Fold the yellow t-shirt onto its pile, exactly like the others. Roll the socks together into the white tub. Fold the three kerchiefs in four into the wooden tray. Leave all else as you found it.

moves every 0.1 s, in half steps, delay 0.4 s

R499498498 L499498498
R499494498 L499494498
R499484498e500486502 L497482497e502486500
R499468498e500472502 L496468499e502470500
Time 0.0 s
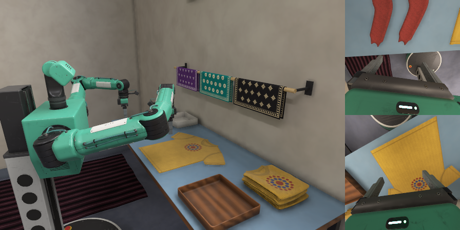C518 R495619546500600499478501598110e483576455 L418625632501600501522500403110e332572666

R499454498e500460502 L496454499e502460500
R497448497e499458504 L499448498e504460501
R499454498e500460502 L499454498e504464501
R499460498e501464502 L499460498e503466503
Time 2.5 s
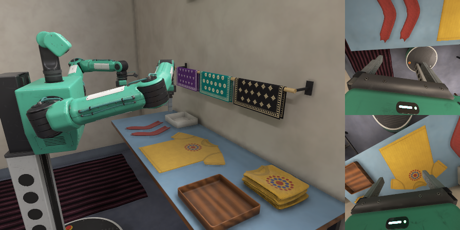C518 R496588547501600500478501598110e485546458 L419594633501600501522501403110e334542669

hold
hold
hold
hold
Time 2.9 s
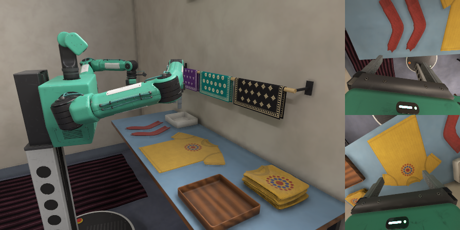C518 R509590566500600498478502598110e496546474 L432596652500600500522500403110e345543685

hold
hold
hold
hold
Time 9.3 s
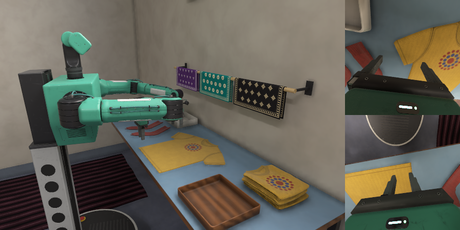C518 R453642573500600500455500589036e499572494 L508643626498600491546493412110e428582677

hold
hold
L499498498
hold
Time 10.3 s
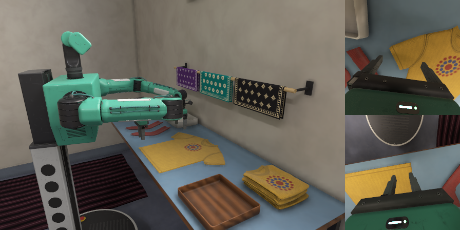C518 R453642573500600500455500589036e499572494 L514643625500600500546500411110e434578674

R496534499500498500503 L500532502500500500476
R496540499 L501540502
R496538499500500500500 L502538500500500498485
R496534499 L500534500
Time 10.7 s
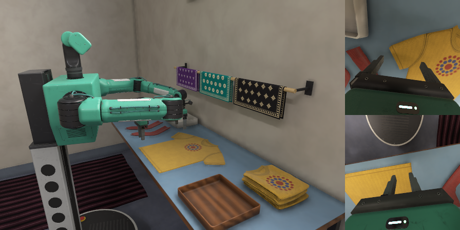C518 R453643573500600500455500589036e499573494 L513643624500600500546500411104e434578673

R499532498 L498530500500500500485
R499528498 L500526500e508510492
R499522498 L500522498e508504494
R499518498 L499518498
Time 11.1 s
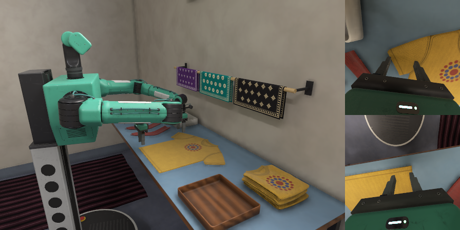C518 R453651573500600500454500589039e498577495 L514652625500600500546500411065e434582673

R499516498 L498514500
R499512498 L498512500
R499510498 L499510498
hold
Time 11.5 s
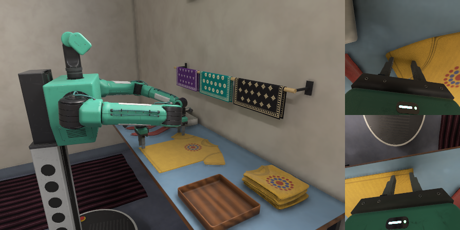C518 R453657573500600500454500589039e498581495 L514658625500600499546500411050e435584672

hold
R500500500
hold
hold
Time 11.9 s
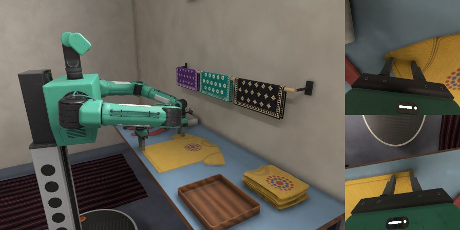C518 R452660573500600500454500589039e497583495 L514659625500600500546500411050e435585672

R499500498 L498508500
R499504498 L498512500
hold
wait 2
R500502498 L499506498
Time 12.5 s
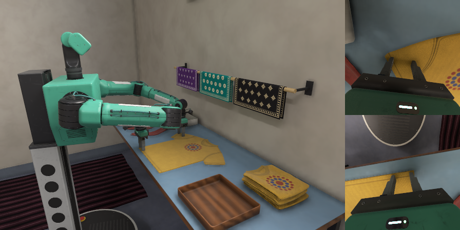C518 R452661573500600500454500589039e497583495 L514659625500600500546500411050e435585672

R500504498 L499502498
R500504498
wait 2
R501504496500500500495 L499502496500500500491
R501504494500500500490 L500502494500500500490
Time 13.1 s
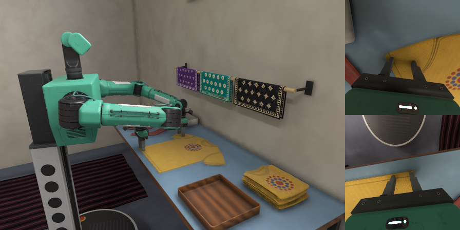C518 R453661573500600500454500589039e497584495 L514659625500600500546500411050e435585671

R502504492 L502502490500500500490
R502504492502500500496 L502502490500500500490
R502504492 L501502490
R502504492500500500495 L500502492500500500493
R502504492 L501502490
R502504492500500500496 L502502490500500500493
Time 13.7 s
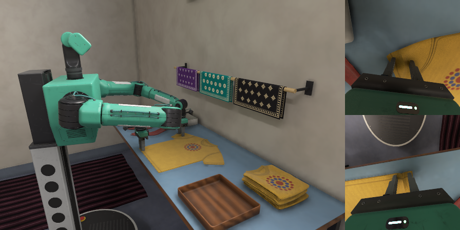C518 R453661572500600500454500589029e497584495 L515659625500600500546500411040e436585671

R502504490 L502502490
R502504492500500500495 L502502490500500500494
R502504492 L501502490
R502504492500500500496 L501502490500500500497
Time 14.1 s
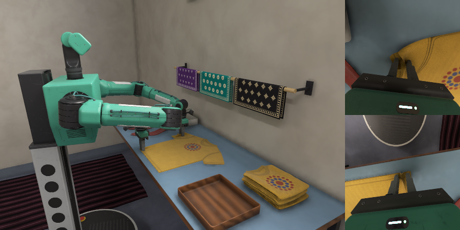C518 R453661571500600500454500589020e498583494 L515659623500600500546500411023e437585670

R502504490 L501502490
R502504490 L502502490500500500495
R502504492
R501504494 L500502494
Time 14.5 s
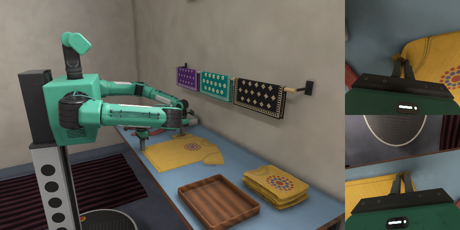C518 R454661570500600500454500589011e498583492 L516659622500600500546500411011e438586669

hold
hold
hold
hold
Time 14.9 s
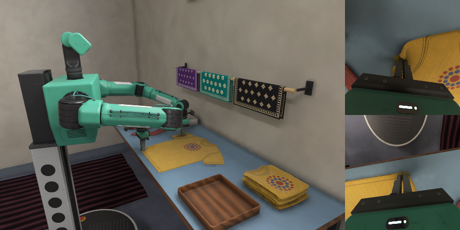C518 R454661569499600500455500589006e498583491 L517659621500600500546500411003e438586669

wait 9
R499490496 L497482497
R499474498 L497462495
R496464501500500498495 L499446496
R491460504 L497442497
R490458506 L494440499e501470504
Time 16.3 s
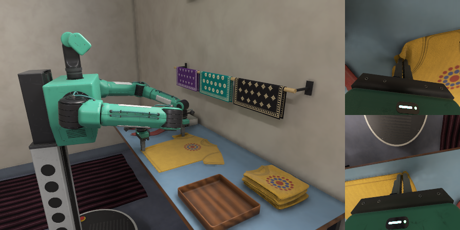C518 R455661569499600500455500589006e498583491 L517659620500600500546500411003e439586669

R492458508 L495440497
R490458508 L497438497
R489456510 L495438497
R486454513 L492434498
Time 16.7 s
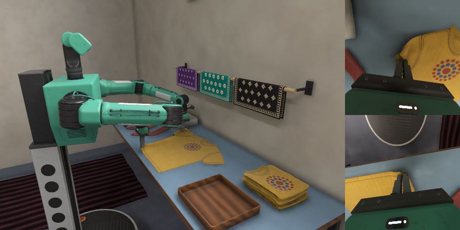C518 R454654570500600500455500589004e499579492 L517649620500600500546500411003e438582670

R483454518 L492432500
R477454525 L489428503
R473452532 L488424505e494464507
R470450536 L486422507
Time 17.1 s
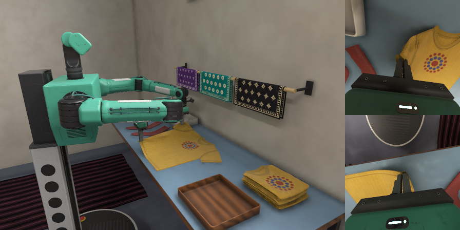C518 R452646572500600500455500589004e499575494 L516638620500600500546500411003e437576671

R468450535 L483422508
R468448537 L483422508
R470448536 L485422511
R473446532 L485422509
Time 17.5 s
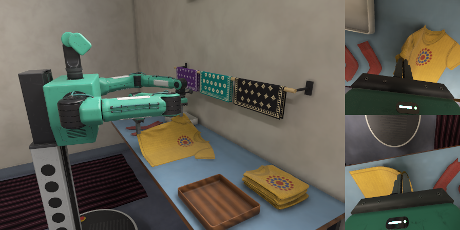C518 R448636577500600500455500589004e497570500 L514623621500600500546500411003e436570673

R477446525 L487424509e493466502
R480444522 L487426509e494464500
R483442518 L487426509
R483440516 L487428509
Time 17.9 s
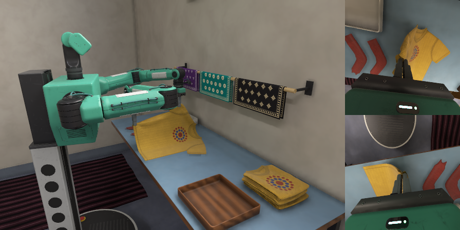C518 R442626586500600500455500589004e494564510 L511607623500600500546500411003e433563675

R484438514 L489428510
R484438514 L489430510e494466499
R484438514 L489430510e488448497
R486436515 L487430509e489446495
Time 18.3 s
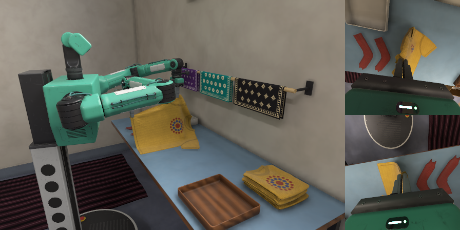C518 R438612592500600500455500589004e491558516 L508590626500600500546500411003e431556676

R486436513 L487430509e485444494
R487432511e482458512 L489430512e482436491
R487432511e478438505 L491430512e482440489
R487432509e479438503 L489432512e485446488
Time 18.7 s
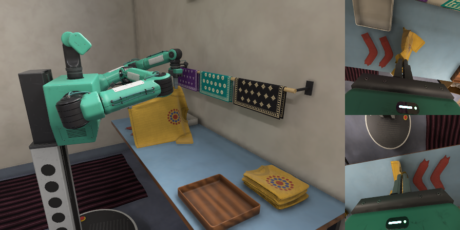C518 R435601595500600500455500589004e488551519 L506577628500600500546500411003e429548675

R490430508e479448503 L489432510e485450488
R492428506e476440498 L491432512e486448484
R493426504e473432493 L491434512e486452484
R493424502e468426488 L489434512e484452481
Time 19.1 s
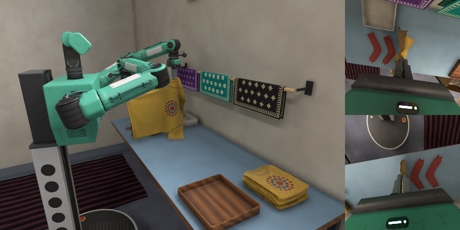C518 R433585598500600500455500589004e484541522 L503561632500600500546500411003e425535674

R494430500e470438488 L489440510e483452479
R496456499e483466494 L494460507e489468485
R499484498e496492499 Le498488493
R500498498
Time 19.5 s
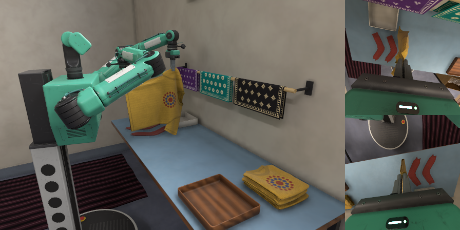C518 R431570600500600500455500589004e478527521 L501548635500600500545500411003e421524671

hold
hold
hold
hold
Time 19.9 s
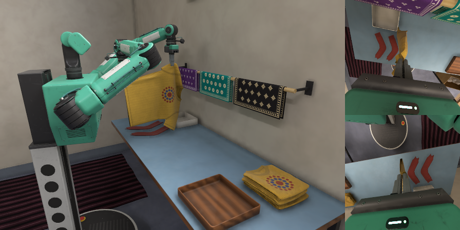C518 R431562600500600500455500589004e474518520 L500541636500600500545500411003e419517668

hold
hold
hold
hold
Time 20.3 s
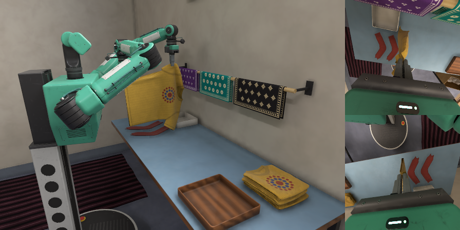C518 R431562600500600500455500589004e474518520 L501541636500600500545500411003e419517668

hold
hold
hold
hold
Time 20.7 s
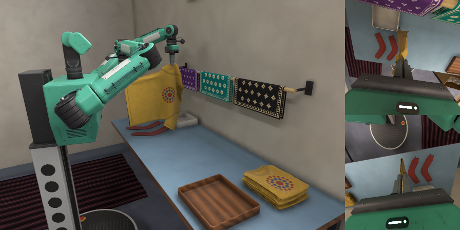C518 R431563601500600500455500589004e474518520 L501541636500600500545500411003e419517668

hold
hold
hold
hold
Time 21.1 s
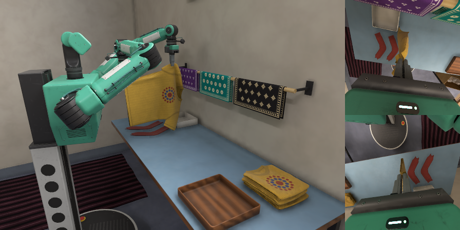C518 R431562600500600500455500589004e474518520 L501541636500600500545500411003e419517668

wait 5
R499484496 L499482496
R500470494 L500468494e502480484
R500462494e486474490 L500460492e498468477
R498462493e479460484 L498460491500500498500e502472478
R498462493e483466487 L500460494e505480481
R500464494e491482494 L499464496e505480481
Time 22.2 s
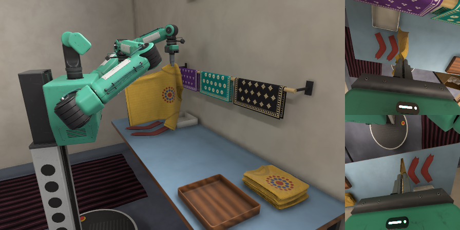C518 R431562600500600500455500589004e474518520 L501541636500600500545500411003e419517668

R501478496e497494497 L501478496e504484485
hold
L499496498
hold
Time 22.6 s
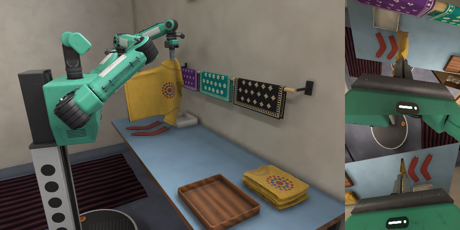C518 R431554600500600500455500589004e471511517 L501532635500600500546500411003e418511664

hold
hold
R497498495
hold
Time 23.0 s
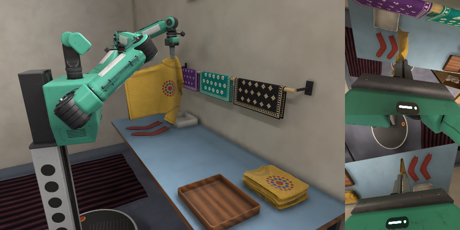C518 R431551599500600500455500589004e470510517 L501530635500600500546500411003e418509662

R497498495
hold
hold
hold
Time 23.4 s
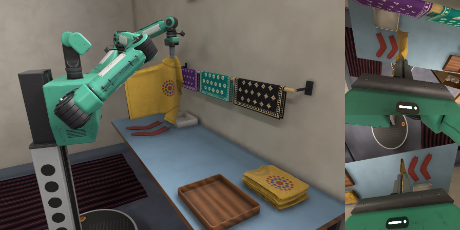C518 R431551599500600500455500589004e470510517 L501530635500600500546500411003e418509662

hold
hold
hold
hold
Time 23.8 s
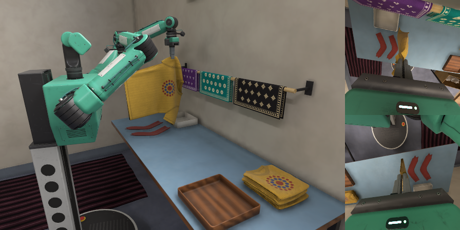C518 R431551599500600500455500589004e470510516 L501530635500600500546500411003e418509662

R505516497 L507514498
R515532498 L515530498
R519540497 L519540497
R520538495 L520540495
R518536492 L518536492
R518536488 L517534490
R520536480 L520534480e521508491
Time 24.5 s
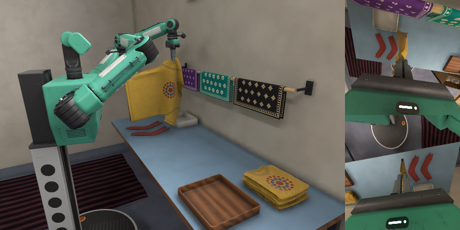C518 R433556599500600500455500589004e471512516 L503534635500600500545500411003e419510662

R524534469 L524532469
R528532454 L528532454
R529530441e534516447 L529530441
R530530431e535516437 L532530432
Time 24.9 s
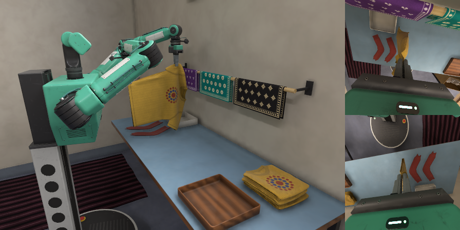C518 R437563598500600500455500589004e476516515 L507542634500600500546500411003e422514663

R531532427e534520432 L531530427
R531534427e534524430 L531534427
R530536431e531526434 L532536432
R529540437e529530437 L530540438
